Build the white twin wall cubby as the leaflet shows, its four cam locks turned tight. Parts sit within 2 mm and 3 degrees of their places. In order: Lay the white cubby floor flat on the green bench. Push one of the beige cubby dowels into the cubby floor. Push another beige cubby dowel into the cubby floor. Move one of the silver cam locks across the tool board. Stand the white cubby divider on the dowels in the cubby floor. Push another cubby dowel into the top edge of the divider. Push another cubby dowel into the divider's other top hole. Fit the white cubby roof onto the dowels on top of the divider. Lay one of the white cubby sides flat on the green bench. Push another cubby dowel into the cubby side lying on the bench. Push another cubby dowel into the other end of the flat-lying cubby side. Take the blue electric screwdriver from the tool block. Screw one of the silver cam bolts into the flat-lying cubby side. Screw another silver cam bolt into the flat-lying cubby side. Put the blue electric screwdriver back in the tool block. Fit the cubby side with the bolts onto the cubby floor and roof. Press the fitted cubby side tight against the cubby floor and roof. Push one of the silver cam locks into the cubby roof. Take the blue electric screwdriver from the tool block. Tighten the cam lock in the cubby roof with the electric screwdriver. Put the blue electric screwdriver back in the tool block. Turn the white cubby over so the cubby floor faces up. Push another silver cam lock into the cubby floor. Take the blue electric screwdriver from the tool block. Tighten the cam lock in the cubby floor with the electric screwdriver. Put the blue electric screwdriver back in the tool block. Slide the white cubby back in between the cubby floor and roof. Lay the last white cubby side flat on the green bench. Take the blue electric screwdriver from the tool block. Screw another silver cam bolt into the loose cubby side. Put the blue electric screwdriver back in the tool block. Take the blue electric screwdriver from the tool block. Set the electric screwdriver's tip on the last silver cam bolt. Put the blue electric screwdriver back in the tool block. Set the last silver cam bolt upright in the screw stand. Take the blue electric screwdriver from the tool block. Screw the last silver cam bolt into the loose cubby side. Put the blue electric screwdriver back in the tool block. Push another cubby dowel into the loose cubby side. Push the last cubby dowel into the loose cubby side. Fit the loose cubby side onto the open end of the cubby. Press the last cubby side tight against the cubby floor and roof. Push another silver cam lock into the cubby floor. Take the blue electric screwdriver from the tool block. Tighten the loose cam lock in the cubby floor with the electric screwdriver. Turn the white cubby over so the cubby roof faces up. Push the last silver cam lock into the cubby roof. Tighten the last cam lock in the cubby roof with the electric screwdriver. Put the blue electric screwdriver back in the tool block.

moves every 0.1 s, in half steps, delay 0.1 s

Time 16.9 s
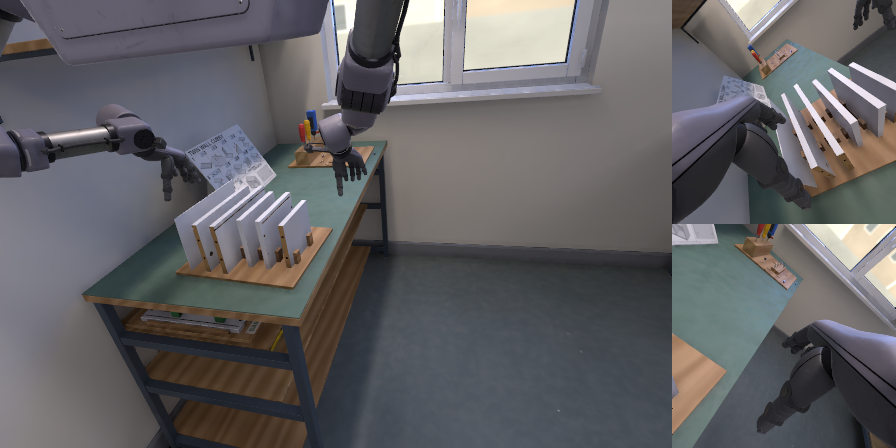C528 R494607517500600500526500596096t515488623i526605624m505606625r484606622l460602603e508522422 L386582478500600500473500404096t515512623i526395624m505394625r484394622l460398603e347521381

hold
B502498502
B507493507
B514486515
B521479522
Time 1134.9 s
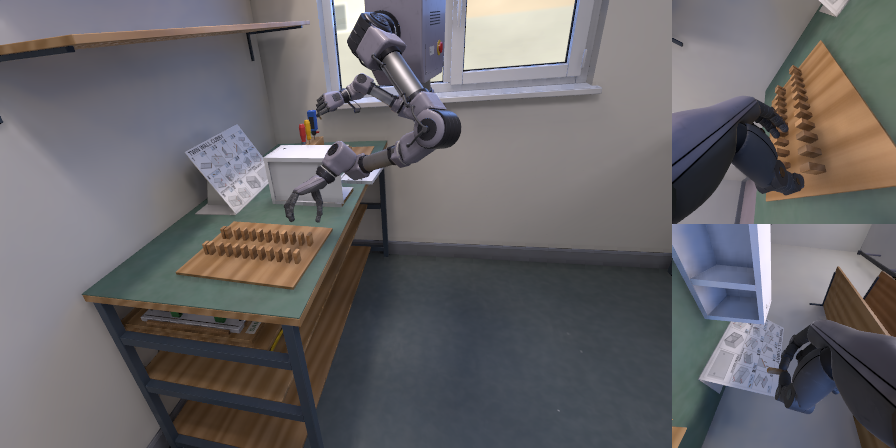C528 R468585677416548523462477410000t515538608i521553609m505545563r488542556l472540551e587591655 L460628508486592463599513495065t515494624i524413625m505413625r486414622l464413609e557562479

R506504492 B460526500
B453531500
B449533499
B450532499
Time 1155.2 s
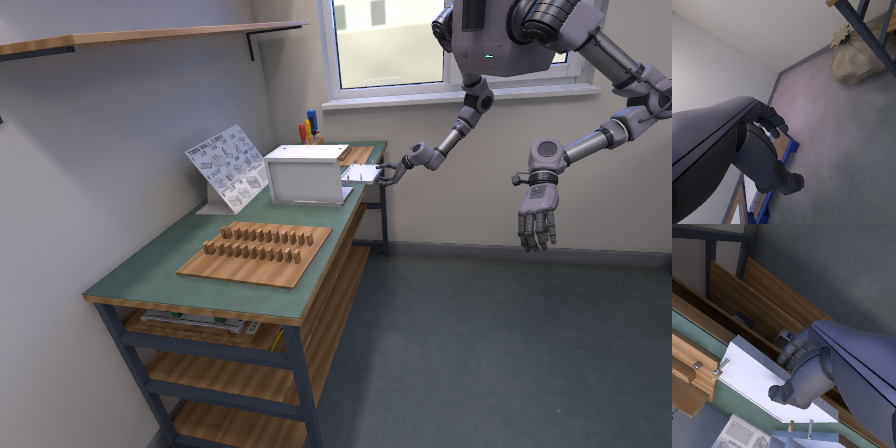C528 R530651650407500535502600507033t515523625i523571626m505571626r487572622l467573610e636581643 L609628445516592464574513566065t515494624i524413625m505413625r486414622l464413609e696562493

R470500509
R482500508
hold
hold
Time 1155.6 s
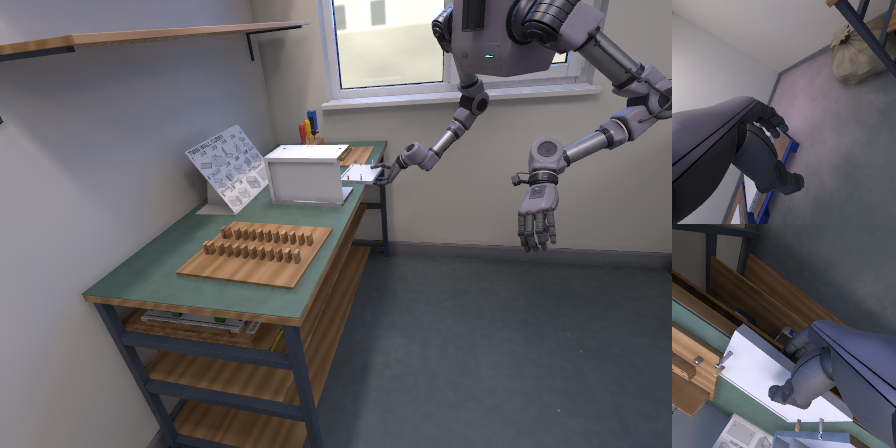C528 R526651652407500536502600507033t515523625i523571626m505571626r487572622l467573610e633582643 L609628445516592464574513566065t515494624i524413625m505413625r486414622l464413609e696562493

hold
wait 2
Rt500505500i500495500m500496500r500496500l501497500
Rt500507500i499494500m500494500r501494500l501496500
Ri499494500l501496500
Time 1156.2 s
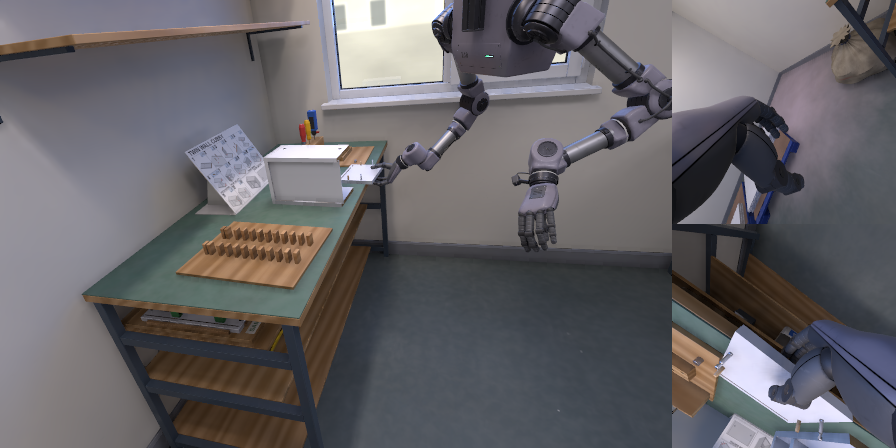C528 R526651652407500536502600507029t515525625i522569626m505569626r487570622l467571610e633582643 L609628445516592464574513566065t515494624i524413625m505413625r486414622l464413609e696562493

Rt500506500i499493500m500494500r501494500l501495500
Rt500505500i499494500m500494500r501494500l501495500
Rt500506500i499493500m500494500r501494500l501494500
Rt500506499i500498499m500494499r501494500l501494500
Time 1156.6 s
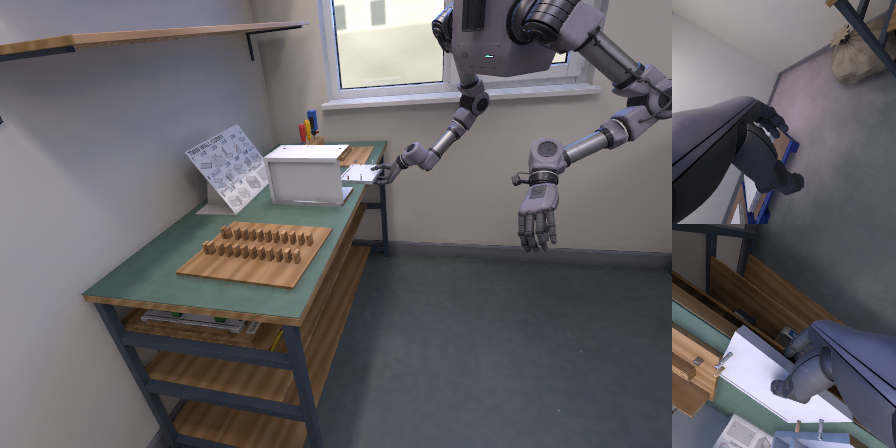C528 R527651652407500536502600507015t515532625i522562626m505562626r488563622l468565610e633582643 L609628445516592464574513566065t515494624i524413625m505413625r486414622l464413609e696562493

Rt500502499i500496499m500499499r501493500l501494500
Rt501516494i499489496m500496498l502493500
Rt503530486i498481493m500492496r500494498
Rt505540479i498477490m500489495r501492497
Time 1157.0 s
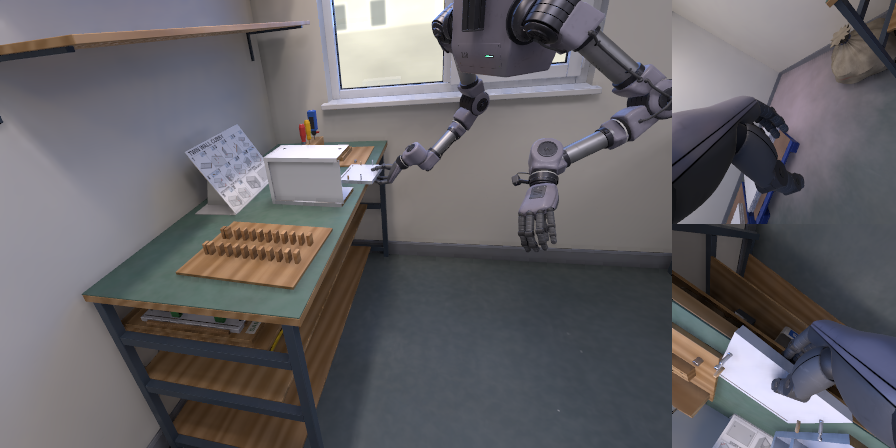C528 R527651652407500536502600507011t515534624i522561626m505560625r488558623l470558610e633582643 L609628445516592464574513566065t515494624i524413625m505413625r486414622l464413609e696562493

Rt505538480l500496499
hold
Rr501492497
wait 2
R508500497
R518500494
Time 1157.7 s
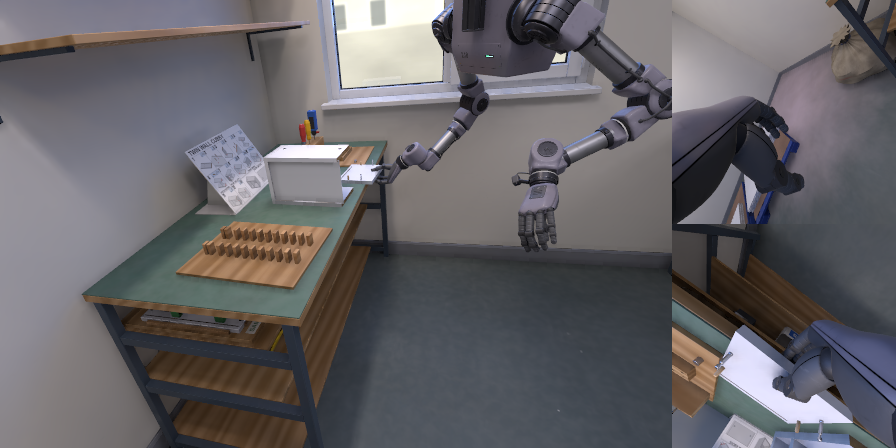C528 R527651651407500536502600507010t515535624i522560626m505560625r488558623l470557610e633582643 L609628445516592464574513566065t515494624i524413625m505413625r486414622l464413609e696562493

R522500494
R522498494
hold
R504500500
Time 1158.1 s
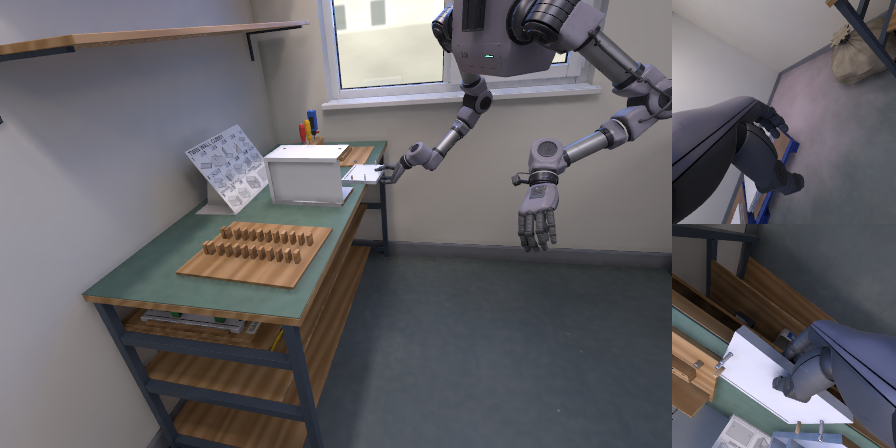C528 R531651650407500536503600507010t515535624i522560626m505560625r488558623l470557610e636581643 L610628445516592464574513566065t515494624i524413625m505413625r486414622l464413609e696562493

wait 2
Rt504529487i499483493m500492497r500494497l500497499
Rt501511497i500494498m500497499r500498499l500499500
Rt500499500i500501500m500501500r500501500l500501500
hold
Ri500501500m500501500r500501500l500501500
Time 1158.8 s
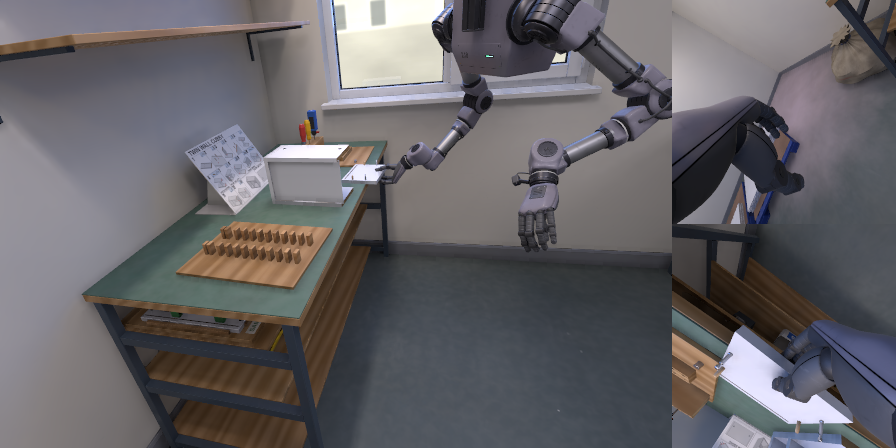C528 R531651650407500536502600507013t515533625i522562626m505561625r488559623l470557610e636581643 L609628445516592464574513566065t515494624i524413625m505413625r486414622l464413609e696562493

Rt500500499m500501500r500501500l500501500
Rt500498500i500502500m500503500r500503500l499503500
Rt500493499i501506499m500507499r499508499l499506499
Rt500490500i501510499m500509500r499509499l498511500
Rt500491500m500508500r499509499l498509500
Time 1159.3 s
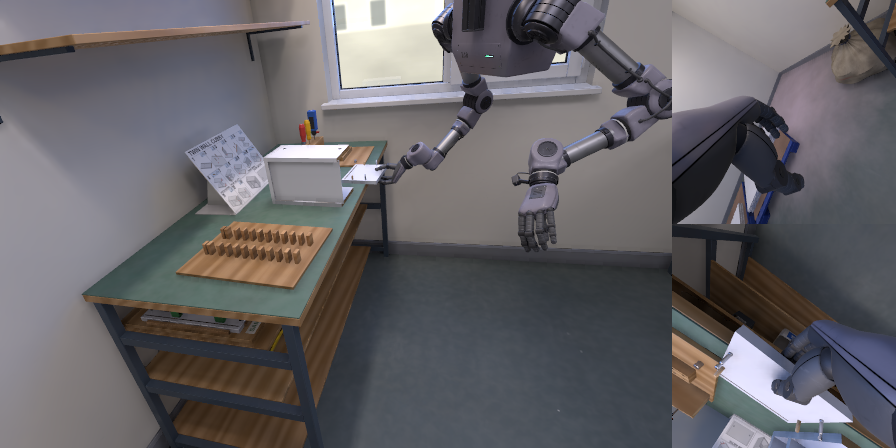C528 R531651650407500536502600507022t515529624i522566625m505566625r488565622l469562609e636581643 L609628445516592464574513566065t515494624i524413625m505413625r486414622l464413609e696562493

Ri500504500l498509500
Rm500501500
hold
hold
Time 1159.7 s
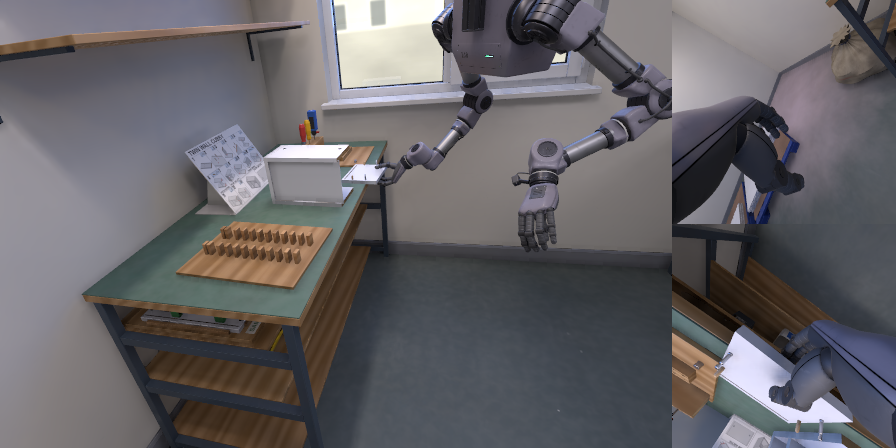C528 R531651650407500536502600507035t515522624i523572625m505572625r487572621l467573609e636581643 L609628445516592464574513566065t515494624i524413625m505413625r486414622l464413609e696562493

hold
R490500502
R482500508
R476498510
R479500509
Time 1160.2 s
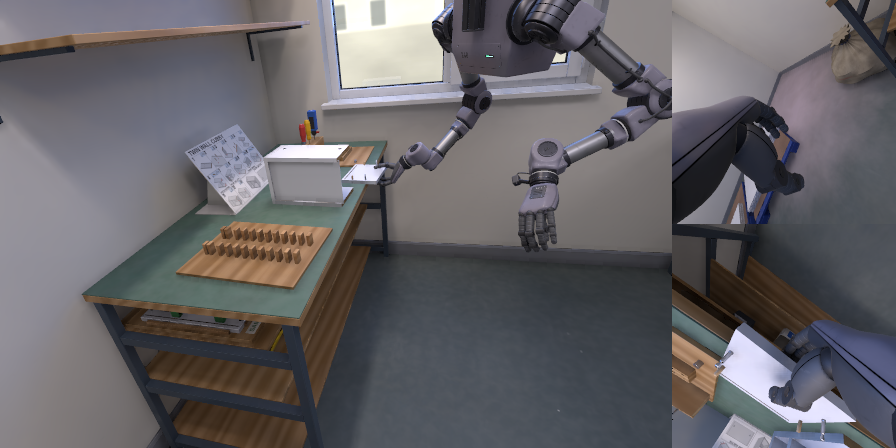C528 R528651651407500536502600507035t515522624i523572625m505571625r487572621l467573609e634582644 L609628445516592464574513566065t515494624i524413625m505413625r486414622l464413609e696562493

R488500504
R496500500
hold
hold
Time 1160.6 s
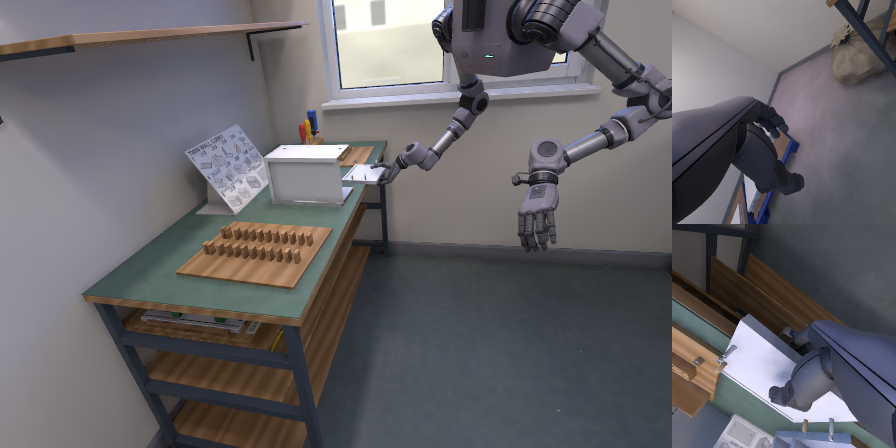C528 R526651652407500536502600507035t515522624i523572625m505571625r487572621l467573609e633582644 L609628445516592464574513566065t515494624i524413625m505413625r486414622l464413609e696562493

hold
Rt500502500i500499500m500498500r500499500l500498500
Rt500505500i500496500m500495500r500495500l501495500
hold
Rt500504500i500496500m500495500r500495500l501495500
Rt500503500i500496500m500495500r500495500l501495500
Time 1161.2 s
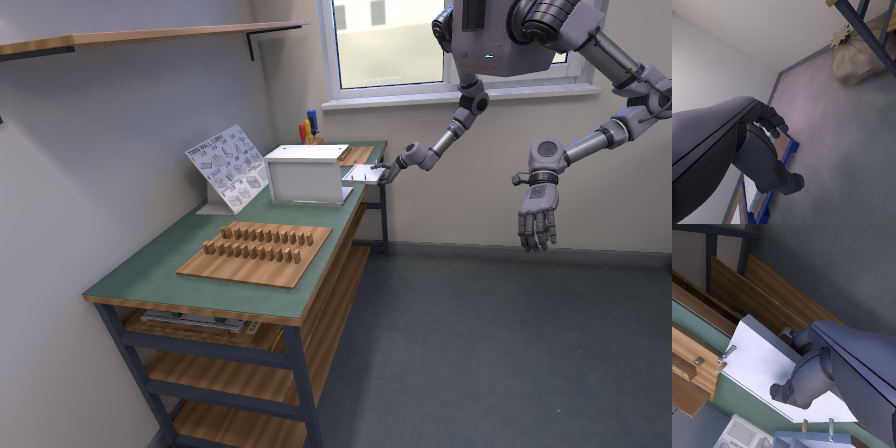C528 R526651652407500536502600507026t515526624i522568625m505566625r487567621l468568609e633582644 L609628445516592464574513566065t515494624i524413625m505413625r486414622l464413609e696562493

Rt500503500i500496500m500495500r500495500l501495500
Rt500503500i500496500m500495500r500495500l501495500
Rt500504500i500496500m500495500r500495500l501495500
Rt500504500i500496500m500499500r500495500l501495500
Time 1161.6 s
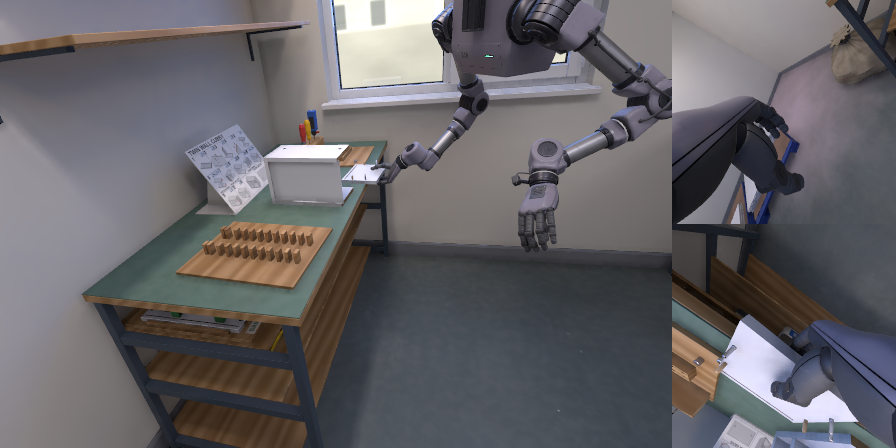C528 R526651652407500536502600507017t515530624i522563625m505561626r488561622l469562609e633582644 L609628445516592464574513566065t515494624i524413625m505413625r486414622l464413609e696562493

Rt500504500i500495500r500495500l501495500
Rt500504500i500500499r500499500l501495500
Rt500502500i500501499r500501500l501495500
Rt501514495i499492497m500495498r500497499l500498500
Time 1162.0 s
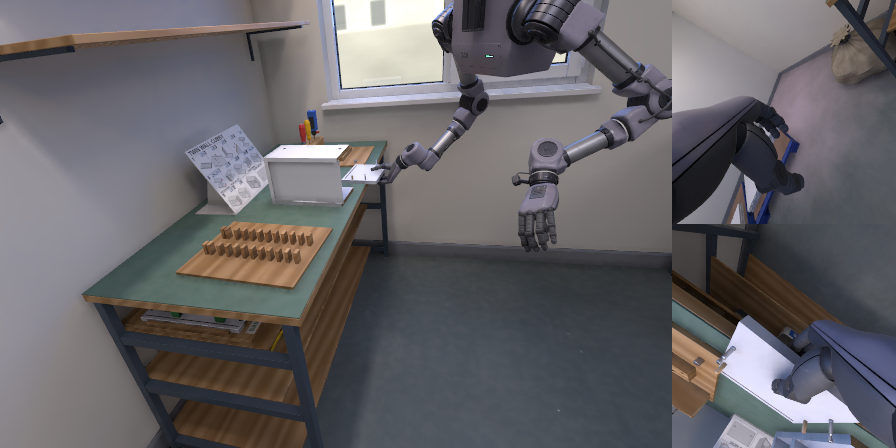C528 R526651652407500536502600507014t515533625i522562625m505561626r488560622l470557610e633582644 L609628445516592464574513566065t515494624i524413625m505413625r486414622l464413609e696562493

Rt503527488i499483494m500491496r500495498
Rt505537481i498478492m500488495r501493497l500499499
Rl500498499
Rl500496499
Rl500496499
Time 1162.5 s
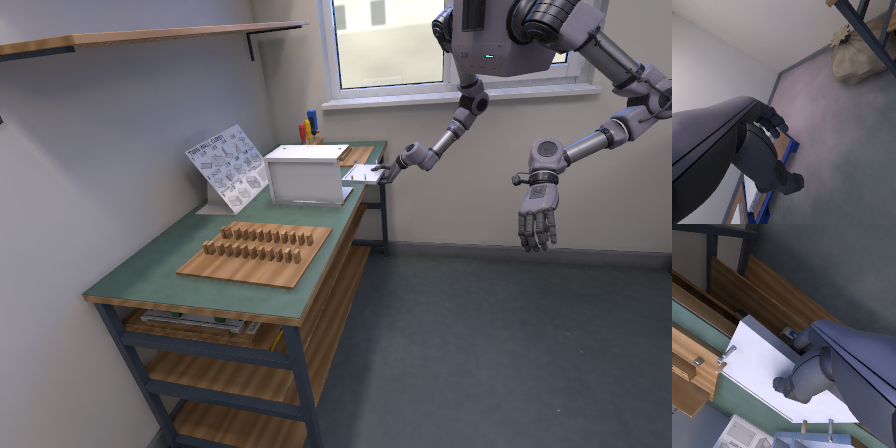C528 R526651652407500536502600507010t515535624i522560625m505560625r488559622l470557610e633582644 L610628445516592464574513566065t515494624i524413625m505413625r486414622l464413609e696562493

Rl500496499
Rl500496499
hold
R500496500
R500484500
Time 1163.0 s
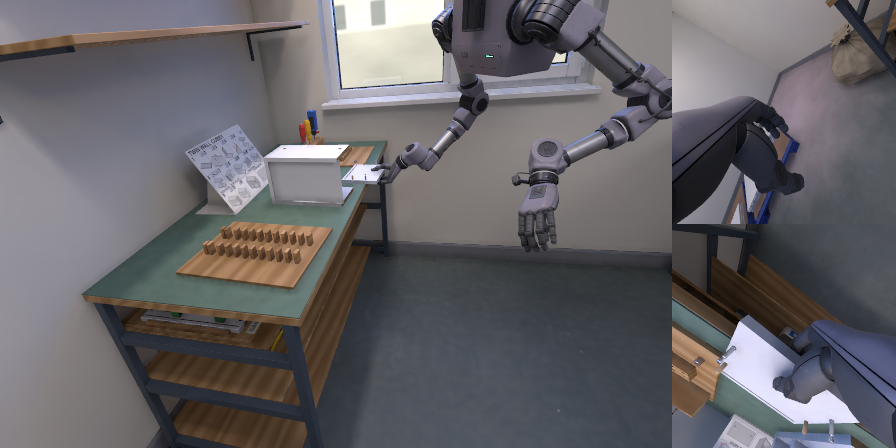C528 R526651652407500536502600507010t515535624i522560625m505560625r488558621l470556609e633582644 L609628445516592464574513566065t515494624i524413625m505413625r486414622l464413609e696562493

R500470500
R500460500
R497458501i498479491r500496499l499498500
R497462501l499499500
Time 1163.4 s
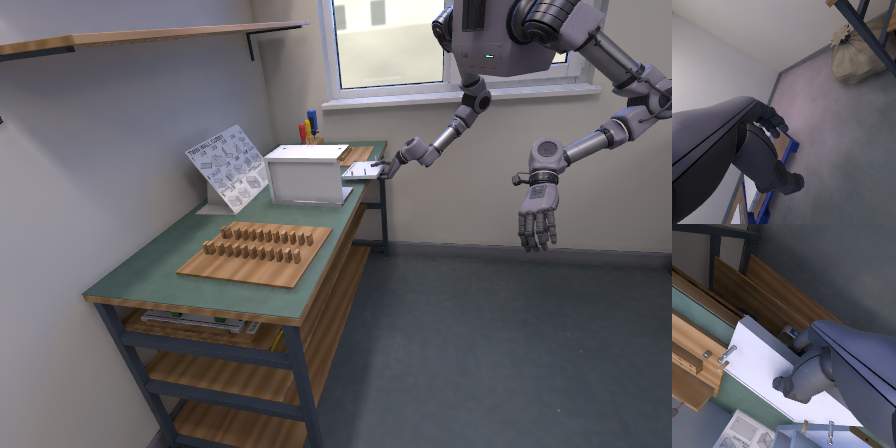C528 R526644652406500535503600506010t515535624i522560625m505559625r488558621l470555609e636580645 L610628445516592464574513566065t515494624i524413625m505413625r486414622l464413609e696562493

R498468499
R500476500
R500486500r500495498l499499499
Rl499498499
